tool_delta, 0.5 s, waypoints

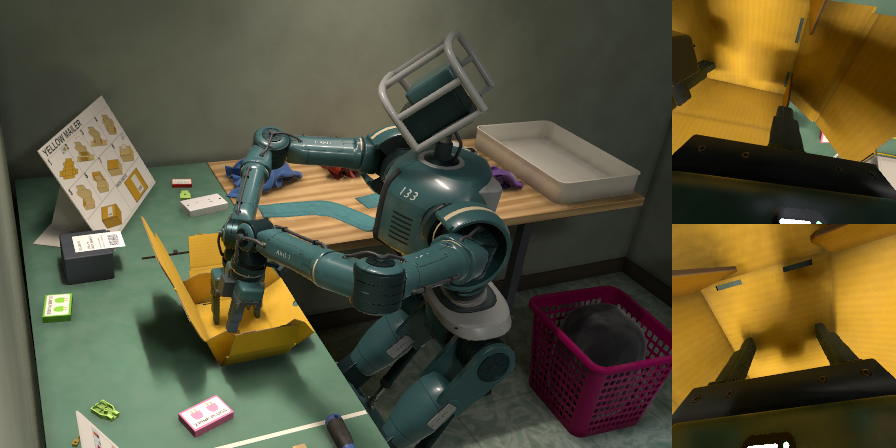R -139 976 1331, 0 100 0, 92 0 39, 84. L -133 894 1183, -19 98 -8, 39 0 -92, 0. Base. Camera 991, 4 48 88, 100 -9 0

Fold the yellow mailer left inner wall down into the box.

R500500515501500500500 L531500514500500500500 B500500500
